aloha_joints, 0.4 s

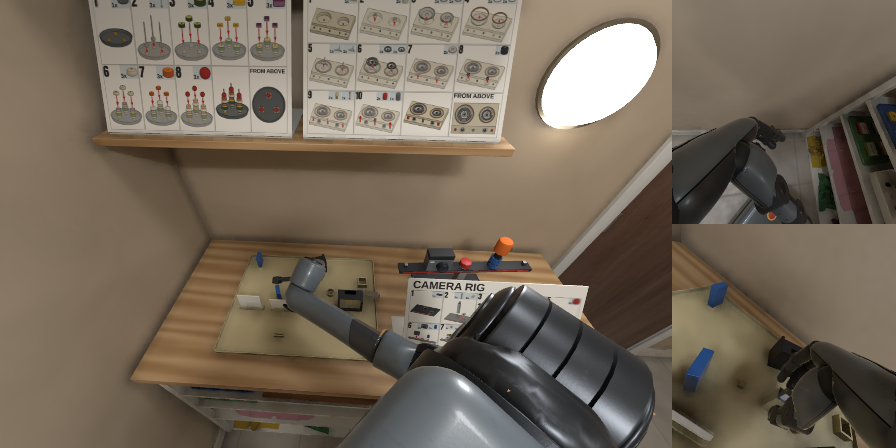R joints 4 14 -16 85 -18 -67 66, 550 -312 939, 0 1 -100, 73 -68 -1, 34, tips 17 21 124, 26 72 125, 6 72 125, -13 40 67. L joints -28 6 9 74 61 -34 19, 245 303 725, 26 -76 -60, -49 -64 59, 96, tips 17 13 122, 29 -106 123, 6 -107 125, -18 -107 121. Torso joints 894. Base. Head -40 42. Camera 115 -54 1656, 57 -48 -67, -64 -77 0
[-0.483, 0.112, 0.162, 1.289, 1.067, -0.601, 0.339, 1.00, 0.017, 0.013, 0.122, 0.029, -0.106, 0.123, 0.006, -0.107, 0.125, -0.018, -0.107, 0.121, 0.065, 0.250, -0.274, 1.491, -0.321, -1.176, 1.159, 0.35, 0.017, 0.021, 0.124, 0.026, 0.072, 0.125, 0.006, 0.072, 0.125, -0.013, 0.040, 0.067, 0.894, 0.000, 0.000, 0.000, -0.697, 0.732]

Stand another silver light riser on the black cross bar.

[-0.482, 0.112, 0.162, 1.288, 1.067, -0.600, 0.338, 1.00, 0.017, 0.013, 0.122, 0.029, -0.106, 0.123, 0.006, -0.107, 0.125, -0.018, -0.107, 0.121, 0.066, 0.247, -0.279, 1.458, -0.331, -1.147, 1.177, 0.35, 0.017, 0.021, 0.124, 0.026, 0.072, 0.125, 0.006, 0.072, 0.125, -0.013, 0.040, 0.066, 0.894, 0.000, 0.000, 0.000, -0.696, 0.732]
